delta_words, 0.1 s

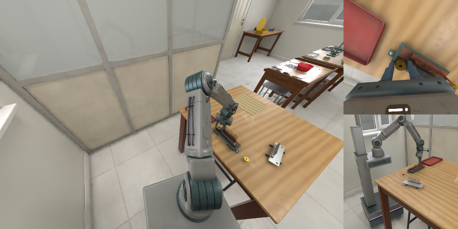R 359 687 535, -1 100 0, 90 1 -43, 37. Base. Camera 1516, 0 71 70, 100 0 0

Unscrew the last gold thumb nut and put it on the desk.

R right 0 cw 19 B500500500
